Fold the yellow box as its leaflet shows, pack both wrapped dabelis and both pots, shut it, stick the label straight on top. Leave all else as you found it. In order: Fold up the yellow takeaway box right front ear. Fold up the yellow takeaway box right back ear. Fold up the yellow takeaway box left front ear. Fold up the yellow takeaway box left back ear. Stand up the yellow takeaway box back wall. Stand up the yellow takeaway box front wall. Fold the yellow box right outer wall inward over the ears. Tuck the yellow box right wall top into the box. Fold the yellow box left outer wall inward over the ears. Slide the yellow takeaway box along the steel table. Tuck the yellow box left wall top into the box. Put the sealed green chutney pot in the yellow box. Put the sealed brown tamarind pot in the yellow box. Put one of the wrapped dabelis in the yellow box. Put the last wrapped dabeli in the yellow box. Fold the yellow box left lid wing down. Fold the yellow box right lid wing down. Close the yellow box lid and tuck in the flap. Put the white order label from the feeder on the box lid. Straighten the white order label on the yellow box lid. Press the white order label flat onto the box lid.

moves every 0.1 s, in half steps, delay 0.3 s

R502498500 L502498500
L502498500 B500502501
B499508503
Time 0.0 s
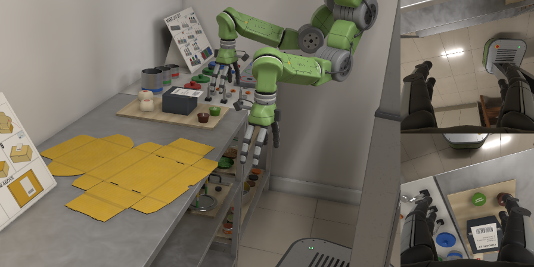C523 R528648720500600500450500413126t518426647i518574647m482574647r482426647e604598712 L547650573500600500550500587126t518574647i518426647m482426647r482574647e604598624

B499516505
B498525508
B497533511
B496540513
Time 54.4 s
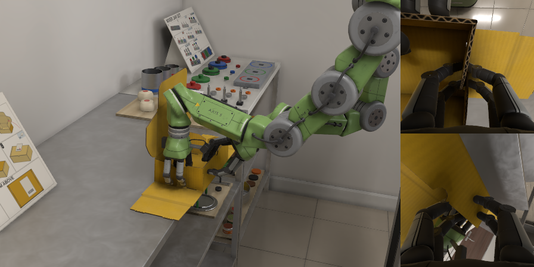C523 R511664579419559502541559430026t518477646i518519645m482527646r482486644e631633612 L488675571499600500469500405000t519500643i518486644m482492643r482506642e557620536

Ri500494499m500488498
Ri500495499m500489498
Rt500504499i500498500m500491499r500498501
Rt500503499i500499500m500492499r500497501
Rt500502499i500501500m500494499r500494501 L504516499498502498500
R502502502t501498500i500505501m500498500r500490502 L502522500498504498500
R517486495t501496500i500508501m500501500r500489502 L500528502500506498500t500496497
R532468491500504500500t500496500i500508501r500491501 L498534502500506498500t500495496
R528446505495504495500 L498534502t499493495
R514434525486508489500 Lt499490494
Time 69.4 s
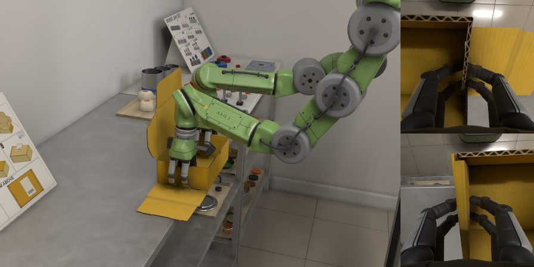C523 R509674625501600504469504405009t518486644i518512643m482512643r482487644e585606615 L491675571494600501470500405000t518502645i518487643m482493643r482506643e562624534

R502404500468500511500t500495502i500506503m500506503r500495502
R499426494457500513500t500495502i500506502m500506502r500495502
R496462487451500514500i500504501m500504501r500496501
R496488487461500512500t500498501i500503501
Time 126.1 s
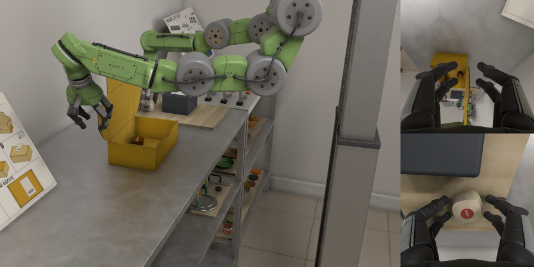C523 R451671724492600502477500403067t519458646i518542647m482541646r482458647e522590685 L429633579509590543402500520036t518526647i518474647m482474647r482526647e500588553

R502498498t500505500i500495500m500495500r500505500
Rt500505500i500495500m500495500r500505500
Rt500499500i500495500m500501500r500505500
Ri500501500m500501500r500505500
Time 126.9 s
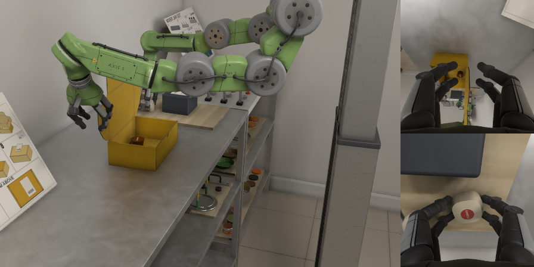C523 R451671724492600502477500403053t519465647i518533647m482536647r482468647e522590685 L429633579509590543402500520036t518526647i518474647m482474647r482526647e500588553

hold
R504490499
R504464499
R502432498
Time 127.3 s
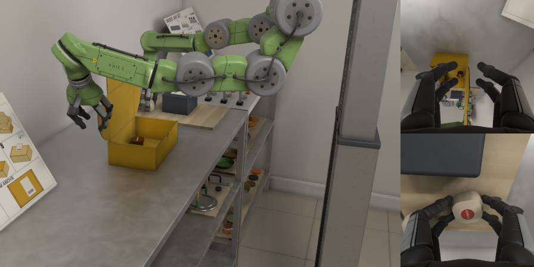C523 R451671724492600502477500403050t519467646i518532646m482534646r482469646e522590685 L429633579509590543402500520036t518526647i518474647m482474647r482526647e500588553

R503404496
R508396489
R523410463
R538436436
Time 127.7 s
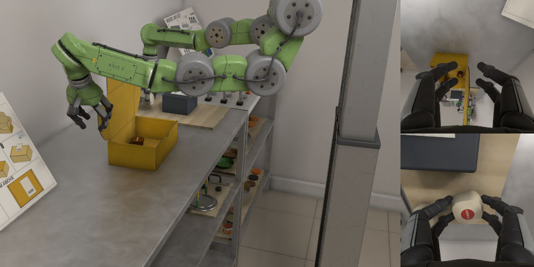C523 R451662724491600502476500403050t519467646i518532646m482534646r482469646e523589684 L428633579509590543402500520036t518526647i518474647m482474647r482526647e500588553

R550466413
R556486402
R557500396
R551502395
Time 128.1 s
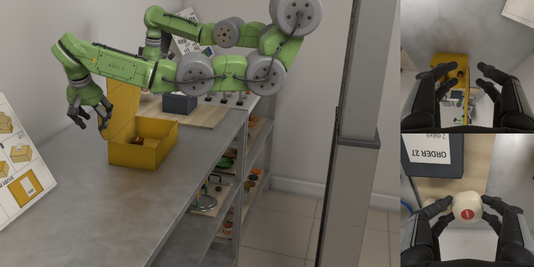C523 R456646715491600503476500403050t519467646i518532646m482534646r482469646e529588679 L429633579509590543402500520036t518526647i518474647m482474647r482526647e500588553

R541502393
R530504389
R516506385
R506508385e515508462
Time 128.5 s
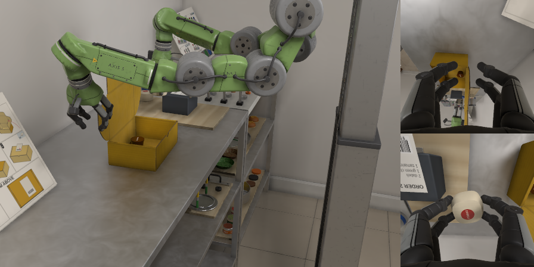C523 R466645694491600503476501403050t519467646i518532646m482534646r482469646e542593666 L429633578509590543402500520036t518526647i518474647m482474647r482526647e500588553

R498508384e506506465
R496508384e500504467
R494506385
R495508388
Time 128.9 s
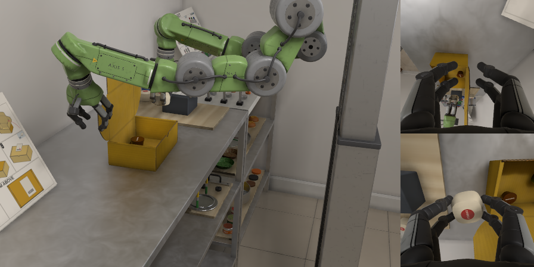C523 R469646671491600503476501403050t519467646i518532646m482534646r482469646e550595657 L429633578509590543402500520036t518526647i518474647m482474647r482526647e500588553

R495506388
R496506396
R498502433
hold
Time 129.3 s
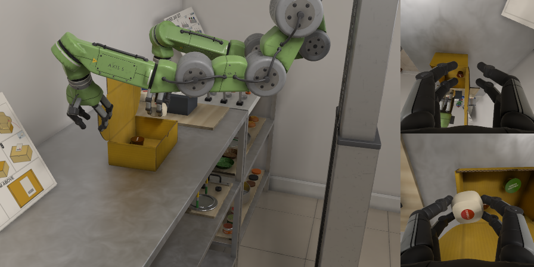C523 R468648647492600503476501403050t519467646i518532646m482534646r482469646e550596650 L429633578509590543402500520036t518526647i518474647m482474647r482526647e500589553

R502498498
hold
hold
hold
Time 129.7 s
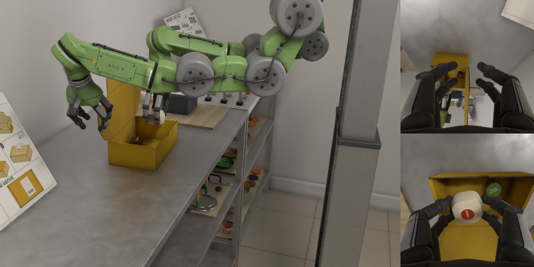C523 R467649635492600503476501403049t519467646i518532646m482534646r482469646e549595645 L428633578509590543402500520036t518526647i518474647m482474647r482526647e500589553

R502498502
R501500504
hold
hold
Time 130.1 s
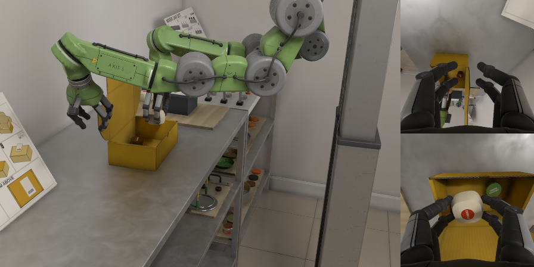C523 R467649636492600502476500403050t519467646i518532646m482534646r482469646e549595645 L429633578509590543402500520036t518526647i518474647m482474647r482526647e500589553

hold
R502538498
R501578496500502500500
R501598496
R500590498
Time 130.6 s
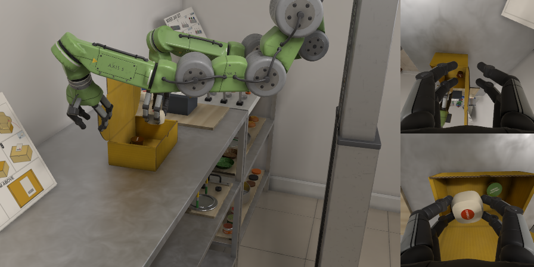C523 R467649636492600502476500403049t519467646i518532646m482534646r482469646e549595646 L429633578509590543402500520036t518526647i518474647m482474647r482526647e500589553

R504570501
R504548501
R504524501
hold
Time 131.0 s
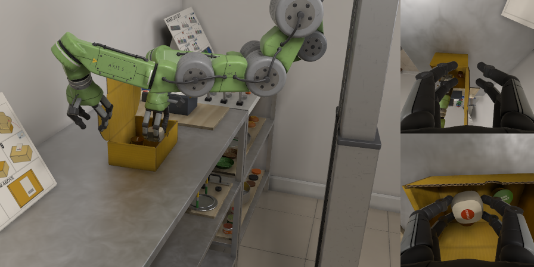C523 R467666635492600502476500403049t519467646i518532646m482534646r482469646e548601645 L428633578509590543402500520036t518526647i518474647m482474647r482526647e500589553

hold
hold
R502500500t500507499i500489498m500489498r500510498
Rt500502500i500496500m500496500r500503500
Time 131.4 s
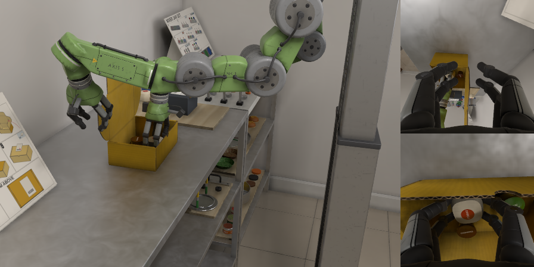C523 R467673635492600502476500403050t519467646i518532646m482534646r482469646e549604645 L429633578509590543402500520036t518526647i518474647m482474647r482526647e500589553

R502500500t500499500i500501500m500501500r500499500
R502492502t500499500i500501500m500501500r500499500
R502452502t500498500i500502500m500502500r500499500
R503410505t500498500i500502500m500502500r500498500
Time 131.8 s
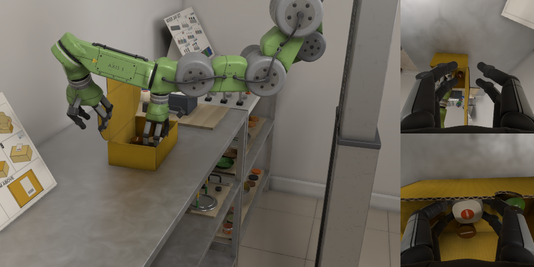C523 R467673635492600502476500403051t519466647i518533647m482535647r482468647e549604645 L428633578509590543402500520036t518526647i518474647m482474647r482526647e500589553

R503392517500502502500t500495500i500505500m500505500r500494500
R506404538502504502500t500497500m500503500r500494500
R508434570503506505500
R511464599503508507500
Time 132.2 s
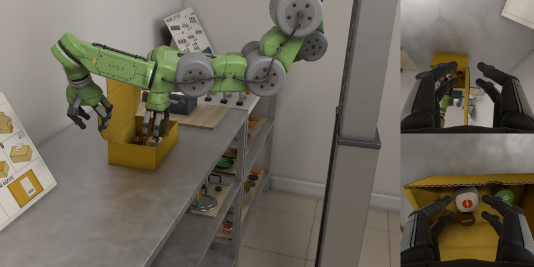C523 R467662636491600502476500403056t519463647i518535647m482537647r482466647e549601646 L428633578509590543402500520036t518526647i518474647m482474647r482526647e500588553

R512482614503510507500
R512486614505512507500r500499500
R511486612505512509500
R511486612505510509500
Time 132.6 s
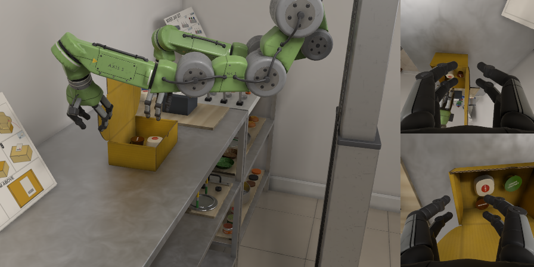C523 R468650652487599504471500404062t519461647i518539647m482539647r482461647e552597649 L429633578509590543402500520036t518526647i518474647m482474647r482526647e500589553

R507486613506510509500
R503490612507510507500
R493492610505510507500
R485492611505510509500
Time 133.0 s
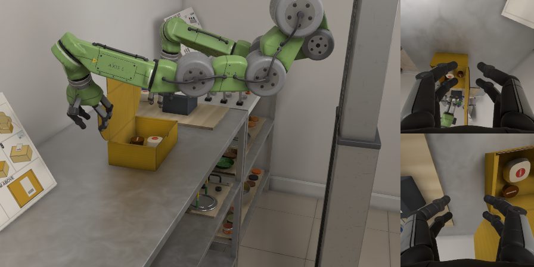C523 R469647675482598507464500407062t519461647i518539647m482539647r482461647e556598655 L429633578509590543402500520036t518526647i518474647m482474647r482526647e500589553

R477496610505510509500
R469498606505510507500
R465498606505508507500
R463498605505508507500
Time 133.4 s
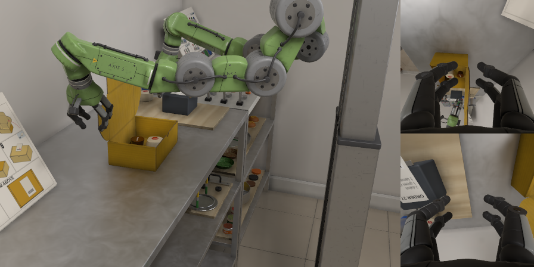C523 R467646698477597512457501410062t519461647i518539647m482539647r482461647e552598661 L429633578509590543402500520036t518526647i518474647m482474647r482526647e500589553

R463498605505508509500
R463496605505508509500
R463498605505508509500
R463498605505510507500
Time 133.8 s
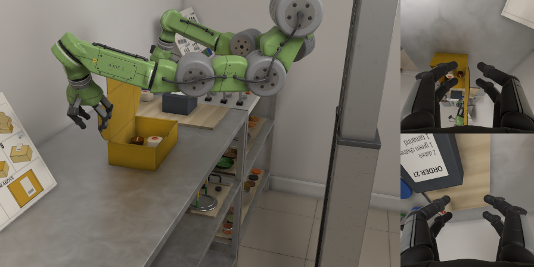C523 R459646721474595515452501412062t519461647i518539647m482539647r482461647e543596671 L429633578508590543402500520036t518526647i518474647m482474647r482526647e500589553

R464498603505510507500
R465496595505508507500
R477496559505504507500
R492494521
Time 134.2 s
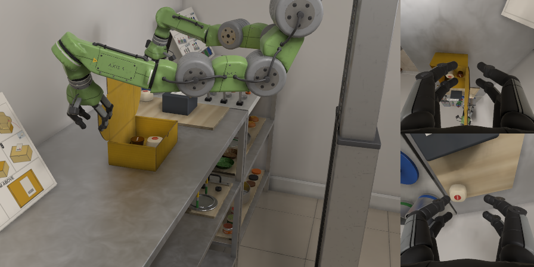C523 R451646743471594519447500415062t519461647i518539647m482539647r482461647e533590684 L429633579508590543402500520036t518526647i518474647m482474647r482526647e500589553

hold
hold
hold
hold
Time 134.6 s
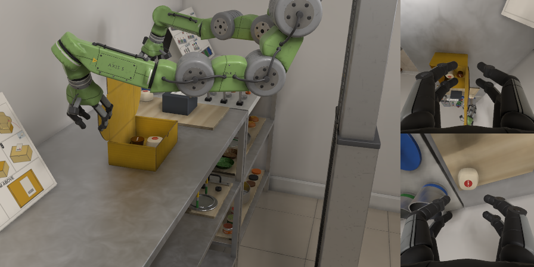C523 R447646754468593521444500417062t519461647i518539647m482539647r482461647e528584693 L428633579509590543402500520036t518526647i518474647m482474647r482526647e500589553

hold
hold
R501498496
R501498494
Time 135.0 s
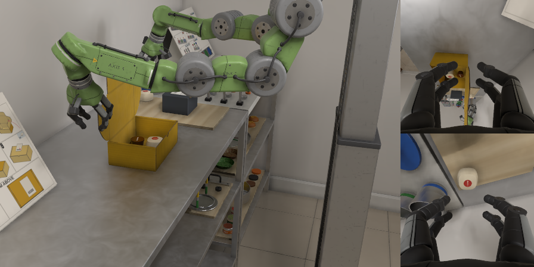C523 R447645754468592522444500417062t519461647i518539647m482539647r482461647e528584692 L429633579509590543402500520036t518526647i518474647m482474647r482526647e500589553

hold
hold
hold
R503530496t500497500i500503500m500503500r500497500
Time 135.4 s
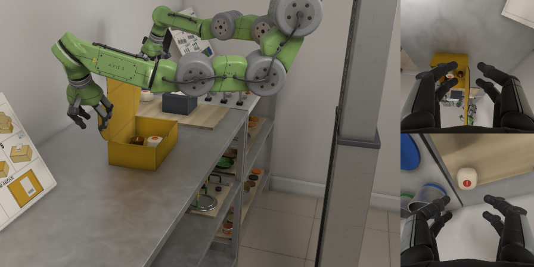C523 R446646753468592521444500417062t519461647i518539647m482539647r482461647e528584692 L429633579509590543402500520036t518526647i518474647m482474647r482526647e500589553

R505562495
R505580493m500502500r500498500
R503572496
R503560496
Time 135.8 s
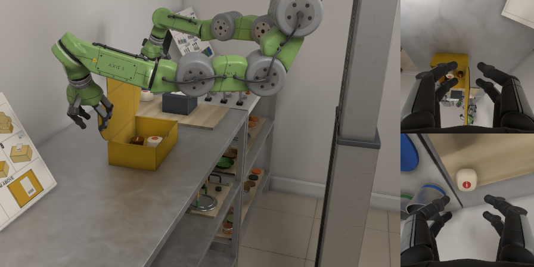C523 R446650753468592521444500417065t519459647i518540647m482541647r482459647e528585692 L429633579509590543402500520036t518526647i518474647m482474647r482526647e500589553

R503544496
R505538497
R505534497
R504520499
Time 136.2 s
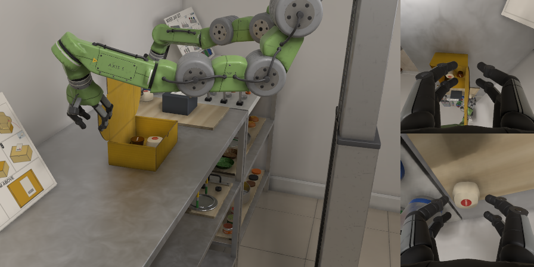C523 R446664753468592521444500417067t519458647i518542647m482542647r482458647e527589693 L429633579509590543402500520036t518526647i518474647m482474647r482526647e500589553

R502506498
hold
hold
hold
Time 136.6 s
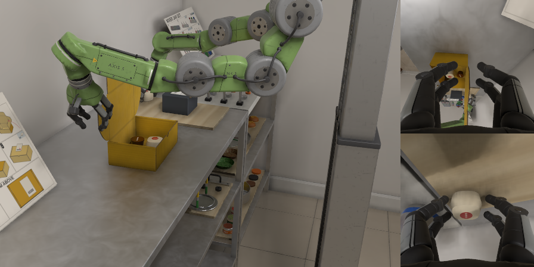C523 R447670753468592521444500417068t519458647i518542647m482542647r482458647e525590694 L429633579509590543402500520036t518526647i518474647m482474647r482526647e500589553

hold
R505496497
hold
R505496497
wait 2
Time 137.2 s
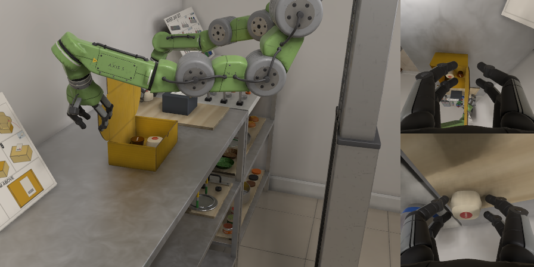C523 R447670752468592521444500417068t519458647i518542647m482542647r482458647e525590694 L429633579509590543402500520036t518526647i518474647m482474647r482526647e500589553

hold
R504500499t500505500i500495500m500495500r500505500
hold
Rt500505500i500495500m500495500r500505500
Rt500505500i500495500m500495500r500505500
Rt500505500i500495500m500495500r500505500
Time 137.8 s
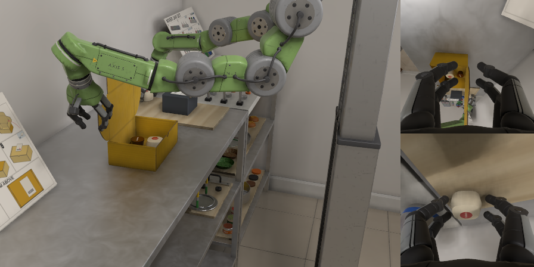C523 R447670752468592521444500417066t519459647i518541647m482541647r482459647e526590693 L429633579509590543402500520036t518526647i518474647m482474647r482526647e500589553

Rt500505500i500495500m500495500r500505500
Rt499500500i500499500m500495500r500505500
Rt500503499i500496499m500496499r500504499
Rt500507498i500490498m500491498r500508498
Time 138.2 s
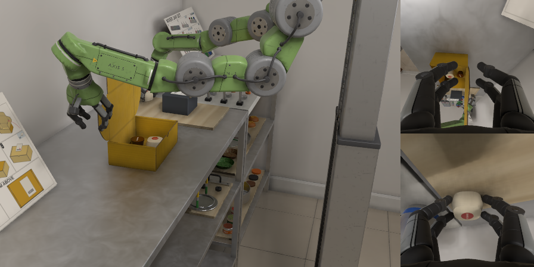C523 R447671753468592521444500417053t519466647i518535647m482535647r482465647e526590694 L429633579509590543402500520036t518526647i518474647m482474647r482526647e500589553

R503496496t500511498i500485497m500487497r500514497
Rm500486497
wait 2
R502490498
R502464498
R505432497
R505406495
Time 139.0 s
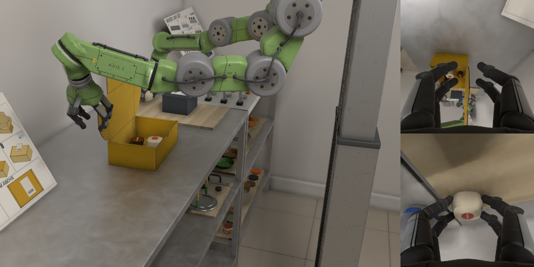C523 R447670752468592521444500417050t519468646i518533646m482533646r482468646e526590693 L429633579509590543402500520036t518526647i518474647m482474647r482526647e500589553

R506396487
R515410460498498500500
R529438428498494498500e533524453
R537470405498492498500
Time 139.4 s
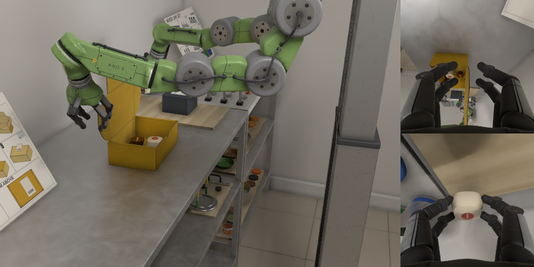C523 R447659752468592522444500417050t519468646i518533646m482533646r482468646e528589692 L429633579509590543402500520036t518526647i518474647m482474647r482526647e500589553

R539488395498492498500
R539500391498492498500
R539500391498490498500
R540502389498490498500
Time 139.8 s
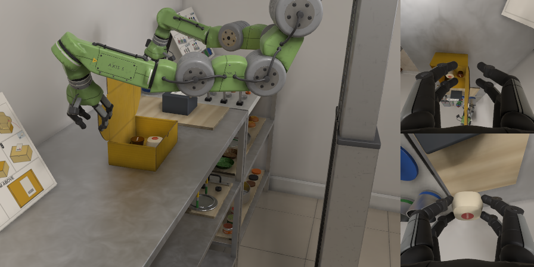C523 R452645740468592520447500415050t519468646i518533646m482533646r482468646e535593683 L429633579509590543402500520036t518526647i518474647m482474647r482526647e500588553

R539500391498492500500
R539502391498492500500
R537500391498490498500
R530502389498490498500
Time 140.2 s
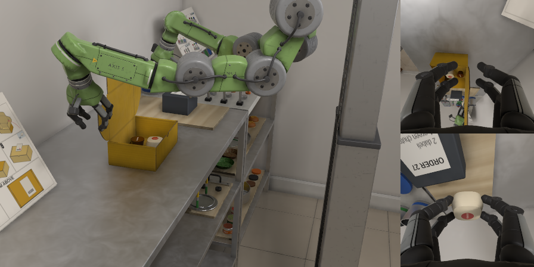C523 R460645718467593518452501412050t519468646i518533646m482533646r482468646e547600669 L429633579509590543402500520036t518526647i518474647m482474647r482526647e500588553

R516502387498492498500
R502504387498492498500
R487506388498490498500
R475506390498490498500
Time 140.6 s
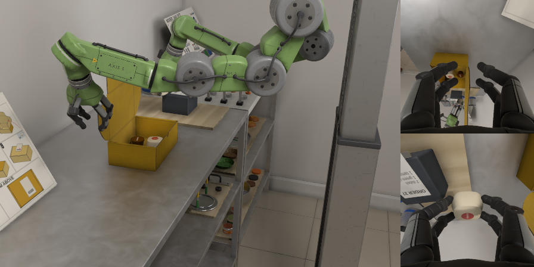C523 R467645696466593516458501409050t519468646i518533646m482533646r482468646e559603659 L429633578509590543402500520036t518526647i518474647m482474647r482526647e500588553

R468506391498492500500
R466504393496492499500
R466504393498492500500
R464502394498490500500
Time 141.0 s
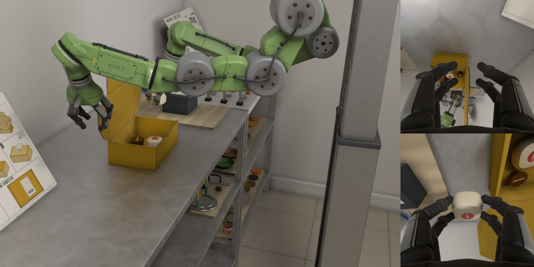C523 R465646673467593514463501407050t519468646i518533646m482533646r482468646e561603653 L429633578509590543402500520036t518526647i518474647m482474647r482526647e500588553

R466504394498490500500
R464502394498492500500
R466504394498492500500
R465502396498492500500
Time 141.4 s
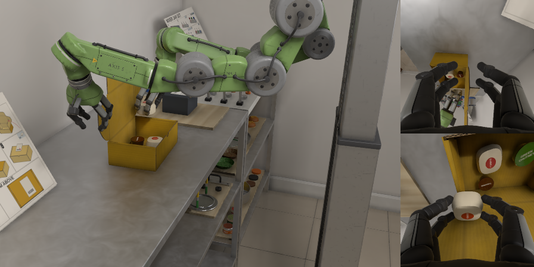C523 R458647650467594512468501405050t519468646i518533646m482533646r482468646e554602648 L429633578509590543402500520036t518526647i518474647m482474647r482526647e500588553

R469502401498492500500
R480500438
R494500477
R502498500
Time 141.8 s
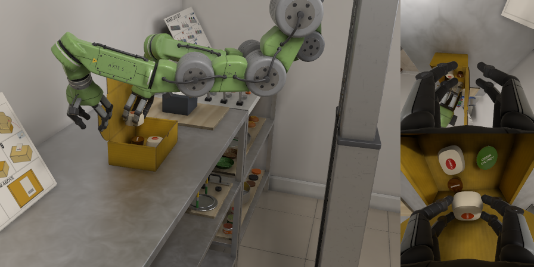C523 R450649628467594510474501404050t519468646i518533646m482533646r482468646e545599641 L428633578509590543402500520036t518526647i518474647m482474647r482526647e500588553

hold
hold
hold
R502500502
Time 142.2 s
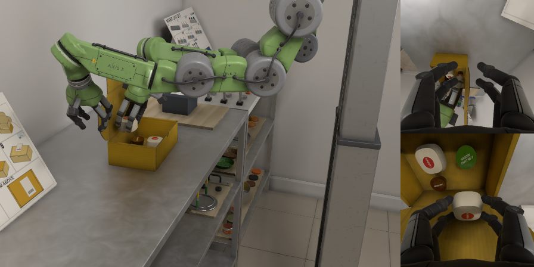C523 R447649619467594509475501403050t519468646i518533646m482533646r482468646e541597637 L428633578509590543402500520036t518526647i518474647m482474647r482526647e500588553

R501500504
hold
R503498505
hold
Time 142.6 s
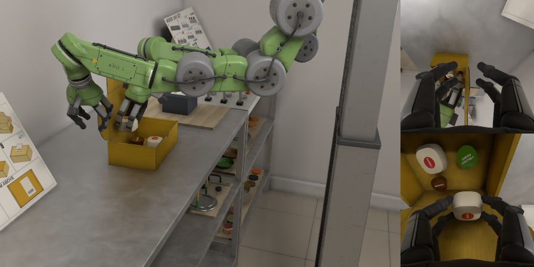C523 R447649620467594508476500403050t519468646i518533646m482533646r482468646e541597638 L429633578509590543402500520036t518526647i518474647m482474647r482526647e500588553

hold
R502538502
R503576505
R505596505
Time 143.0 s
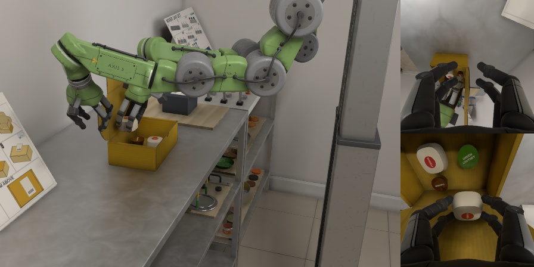C523 R447649620467594508476500403050t519468646i518533646m482533646r482468646e541597638 L429633578509590543402500520036t518526647i518474647m482474647r482526647e500588553

R504584503
R504568501
R502546500
R502522500
